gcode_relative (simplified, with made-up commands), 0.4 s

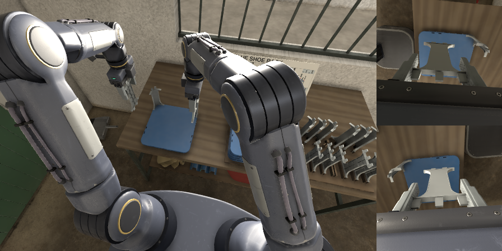R 489 95 307, 0 0 -100, -100 0 0, 74. L 488 358 310, 1 0 -100, 100 0 1, 74. Base. Camera 41 17 835, 53 12 -84, 22 -98 0

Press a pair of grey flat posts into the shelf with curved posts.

T1 G91 G1 X-5.1 Y4.0 Z-90.9 A0.0 B0.0 C0.0 S64.4
T2 G91 G1 X-6.0 Y-7.0 Z-90.4 A0.0 B0.0 C0.0 S64.4
M100 (base) 0.1 -0.1 0.0
